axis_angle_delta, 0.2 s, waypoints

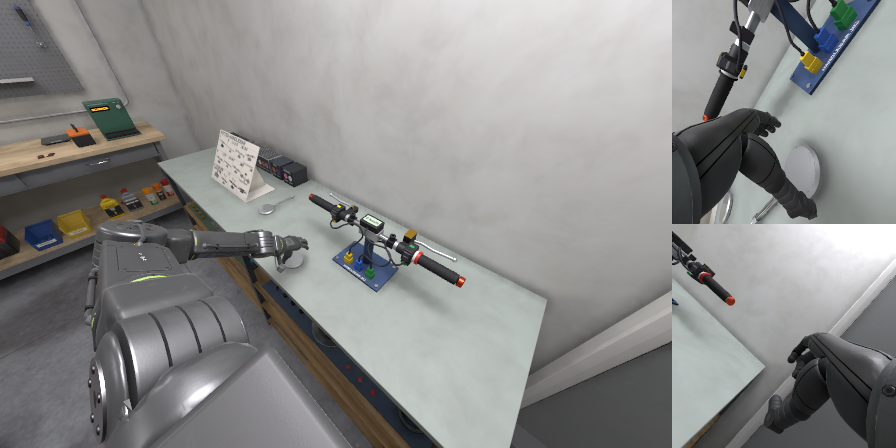R 391 -210 159, 62 16 -77, 74 19 64, 31, tips 12 9 91, 13 69 91, 5 36 62, -8 34 55, -18 32 50. L 416 557 67, 11 24 -96, -99 5 -10, 81, tips 13 17 99, 18 -96 101, 4 -97 102, -10 -97 99, -24 -94 81. Base. Head 43 40. Camera 114 60 692, 56 53 -64, 69 -73 0

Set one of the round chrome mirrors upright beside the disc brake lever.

right position: 0.0 0.0 0.0; rotation: 0.78 0.59 0.19 0.1; gripper: 3.1; thumb: 0.0 0.0 0.0; index: 0.0 0.0 0.0; middle: 0.0 0.0 0.0; little: 0.0 0.0 0.0
left position: 1.0 2.4 0.3; rotation: -0.48 0.83 0.28 7.0; thumb: 0.0 0.0 0.0; index: 0.0 0.0 0.0; middle: 0.0 0.0 0.0; ring: 0.0 0.0 0.0; little: 0.0 0.0 0.0
base: 0.0 0.0 0.0
